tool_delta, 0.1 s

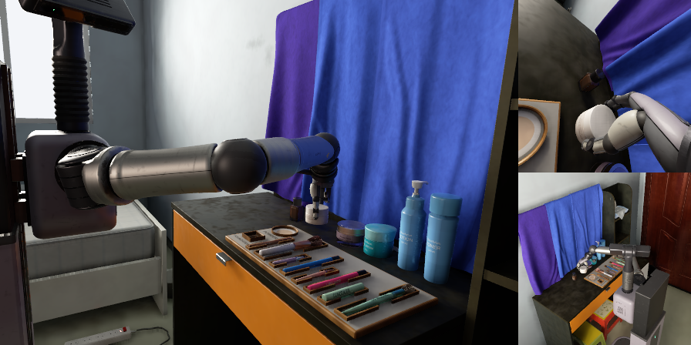R 160 255 879, 0 100 0, 24 0 97, 52, tips 13 5 105, 20 70 106, 5 70 105, -8 34 49. Base. Camera 1061, 1 18 98, 100 -3 0

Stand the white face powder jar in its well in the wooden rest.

R530473497500500500485t500510500i499495500m500494499r500501498
